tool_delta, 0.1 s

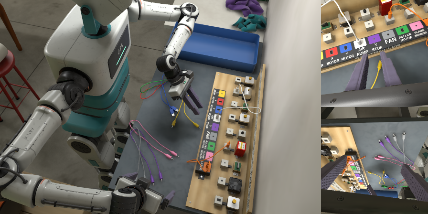R -19 914 364, 26 82 51, -89 0 45, 128. L 169 1008 747, 55 79 -27, -44 0 -90, 28. Base. Camera 1124, 0 80 60, 100 -1 0

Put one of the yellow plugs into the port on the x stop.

R499500500 L470504538499513501500 B500500500
